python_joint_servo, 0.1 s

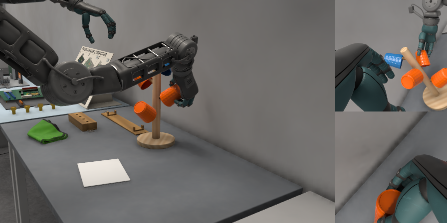R joints 40 12 -11 68 39 -80 86, 699 -157 1004, 14 88 -46, 44 -47 -77, 43, tips 15 14 124, 21 70 125, 4 74 125, -13 67 121. L joints 86 57 -84 121 62 -47 35, 534 95 1174, 21 -16 -96, -75 61 -26, 53, tips 15 -13 124, 21 -81 126, 4 -81 126, -12 -82 121. Torso joints 452. Base. Camera 7 -1094 1262, 55 79 -27, 82 -56 2
right.servo_j([0.690, 0.202, -0.192, 1.190, 0.682, -1.392, 1.502])
right.gripper.move(0.043)
right.move_thumb(0.015, 0.014, 0.124)
right.move_index(0.021, 0.070, 0.125)
right.move_middle(0.004, 0.074, 0.125)
right.move_ring(-0.013, 0.067, 0.121)
left.servo_j([1.505, 0.993, -1.474, 2.110, 1.086, -0.817, 0.608])
left.gripper.move(0.053)
left.move_thumb(0.015, -0.013, 0.124)
left.move_index(0.021, -0.081, 0.126)
left.move_middle(0.004, -0.081, 0.126)
left.move_ring(-0.012, -0.082, 0.121)
torso.move(0.452)
base.move(0.000, 0.000, 0.000)

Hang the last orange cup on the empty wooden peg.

right.servo_j([0.689, 0.202, -0.193, 1.192, 0.682, -1.392, 1.503])
right.gripper.move(0.029)
right.move_thumb(0.016, 0.020, 0.124)
right.move_index(0.021, 0.066, 0.125)
right.move_middle(0.004, 0.073, 0.125)
right.move_ring(-0.013, 0.065, 0.121)
left.move_thumb(0.015, -0.012, 0.124)
left.move_middle(0.004, -0.082, 0.126)
left.move_ring(-0.012, -0.081, 0.121)
